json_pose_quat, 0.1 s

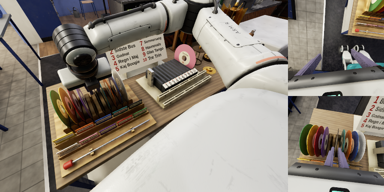R 508 -115 966, 47 -7 -88, -16 -99 0, 16. L 270 280 1062, 0 0 -100, 12 -99 0, 128. Base. Head -41 49. Camera 129 -51 1302, 50 -43 -75, -65 -76 0
{"right": {"position": [0.508, -0.115, 0.966], "rotation": [0.018, 0.967, -0.076, 0.243], "gripper": 0.016}, "left": {"position": [0.270, 0.280, 1.062], "rotation": [0.001, -0.998, -0.059, 0.000], "gripper": 0.128}, "base": [0.000, 0.000, 0.000], "head": [-0.709, 0.848]}

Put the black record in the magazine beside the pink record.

{"right": {"position": [0.516, -0.116, 0.951], "rotation": [0.017, 0.967, -0.075, 0.244]}, "head": [-0.709, 0.846]}
